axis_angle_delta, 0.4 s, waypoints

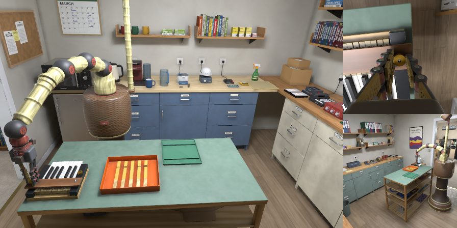R 810 -244 92, 0 0 -100, -6 -100 0, 22. Base. Camera 1715 334 853, -90 10 -42, 10 100 2

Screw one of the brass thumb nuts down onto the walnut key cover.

position: 0.0 0.1 0.1; rotation: 0.00 0.00 -1.00 57.5; gripper: 1.6
base: 0.0 0.0 0.0
